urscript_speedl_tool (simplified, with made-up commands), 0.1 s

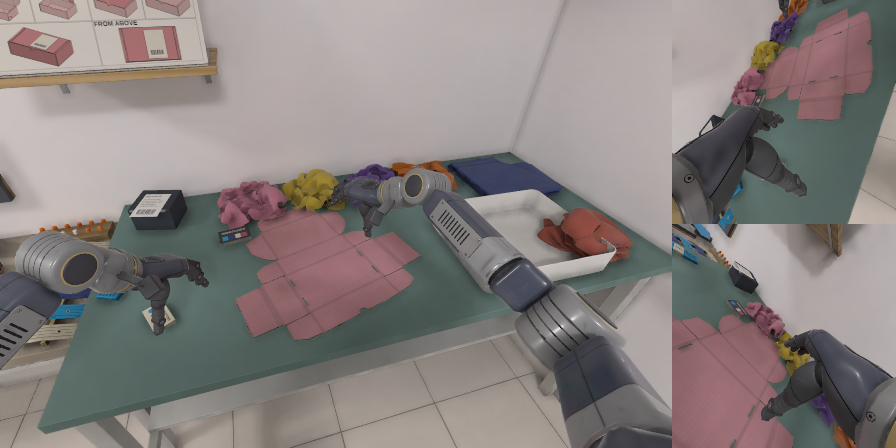R 35 476 639, -19 94 30, -70 -34 63, 96, tips 15 -12 123, 21 106 124, 4 106 125, -13 107 122, -28 104 102. L -289 500 399, 0 100 0, -35 0 -94, 96, tips 15 12 123, 21 -106 124, 4 -106 125, -13 -107 122, -28 -104 102. Base. Head -9 38. Camera 1427, 0 61 79, 100 0 0

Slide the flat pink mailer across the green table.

right: speedl(in_tool([-0.006, -0.003, 0.001, 0.00, 0.00, 0.00]), a=5)
right: rq_move(0)
right: set_thumb([0.000, 0.000, 0.000])
right: set_index([0.000, 0.000, 0.000])
right: set_middle([0.000, 0.000, 0.000])
right: set_ring([0.000, 0.000, 0.000])
right: set_little([0.000, 0.000, 0.000])
left: speedl(in_tool([0.005, -0.004, -0.001, 0.00, 0.00, 0.00]), a=5)
left: rq_move(0)
left: set_thumb([0.000, 0.000, 0.000])
left: set_index([0.000, 0.000, 0.000])
left: set_middle([0.000, 0.000, 0.000])
left: set_ring([0.000, 0.000, 0.000])
left: set_little([0.000, 0.000, 0.000])
set_base([0.184, -0.217, 0.17])
set_head([0.00, 0.00])
